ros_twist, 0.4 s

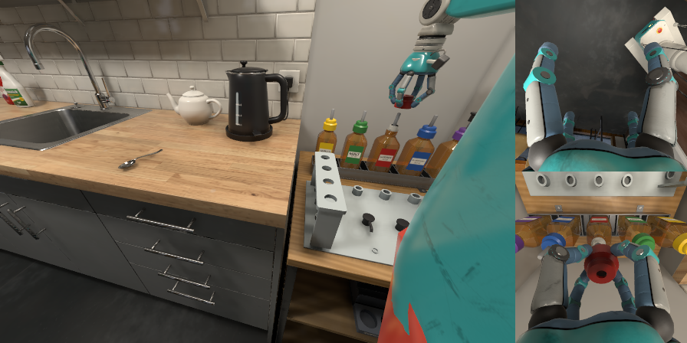R 207 -793 290, 0 0 -100, 96 -27 0, 37, tips 0 -25 123, 25 0 123, 0 26 123, -25 0 122. L 507 315 290, 0 0 -100, 0 -100 0, 126, tips 0 73 123, 73 0 123, 0 -73 123, -73 0 123. Base. Head -47 33. Camera 137 -65 415, 57 -61 -54, -73 -68 0

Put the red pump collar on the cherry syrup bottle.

right_twist: {linear: {x: 0.027, y: -0.092, z: -0.006}, angular: {x: -0.02, y: -0.01, z: -0.01}}
right_gripper: {position: 0.022}
right_thumb: {thumb_x: 0.000, thumb_y: 0.000, thumb_z: 0.000}
right_index: {index_x: 0.000, index_y: 0.000, index_z: -0.002}
right_middle: {middle_x: 0.003, middle_y: 0.002, middle_z: 0.000}
right_ring: {ring_x: -0.002, ring_y: 0.000, ring_z: 0.000}
left_twist: {linear: {x: 0.000, y: 0.000, z: 0.000}, angular: {x: 0.00, y: 0.00, z: 0.00}}
left_gripper: {position: 0.126}
left_thumb: {thumb_x: 0.000, thumb_y: 0.000, thumb_z: 0.000}
left_index: {index_x: 0.000, index_y: 0.000, index_z: 0.000}
left_middle: {middle_x: 0.000, middle_y: 0.000, middle_z: 0.000}
left_ring: {ring_x: 0.000, ring_y: 0.000, ring_z: 0.000}
cmd_vel: {linear: {x: 0.000, y: 0.000}, angular: {z: 0.000}}
head: {pan: 0.00, tilt: 0.00}
